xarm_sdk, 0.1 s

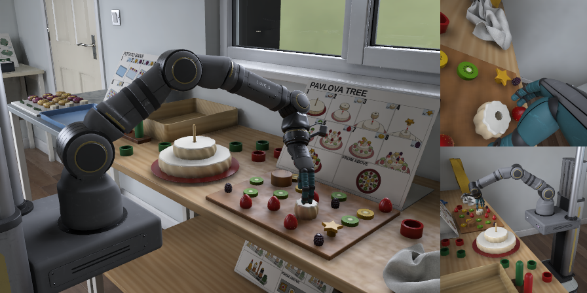R 486 -246 72, 0 0 -100, -64 -77 0, 70, tips 13 -2 104, 18 80 105, 3 80 105. Base. Camera -300 -832 515, 63 71 -32, 75 -66 -1
arm.set_servo_cartesian([486.0, -246.1, 72.4, 180.0, 0.0, -39.8])
arm.set_gripper_position(734)
arm.move_thumb(12.7, -1.9, 104.3)
arm.move_index(18.0, 80.3, 105.1)
arm.move_middle(3.3, 80.4, 105.0)
base.move(0.0, 0.0, 0.0)

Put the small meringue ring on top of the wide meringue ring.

arm.set_servo_cartesian([488.6, -255.6, 48.0, 180.0, 0.0, -39.8])
arm.set_gripper_position(733)
arm.move_thumb(12.8, -1.8, 104.4)
arm.move_index(18.0, 80.5, 105.1)
arm.move_middle(3.3, 80.6, 105.0)
base.move(0.2, 0.0, 0.0)
